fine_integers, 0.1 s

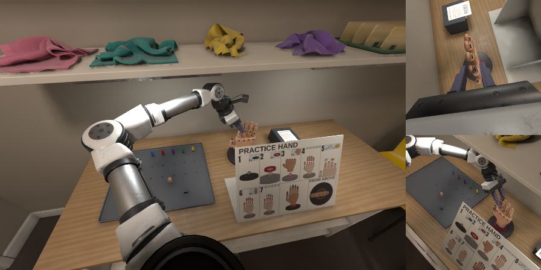R 737 -264 210, -1 -60 -80, -100 2 0, 30. Base. Camera 253 -13 630, 73 -12 -67, -16 -99 0
73743,-26401,20991,18271,-18637,6144,2990,0,0,0

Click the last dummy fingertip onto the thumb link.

73824,-23984,21592,18459,-18449,6106,2990,-8,4,0
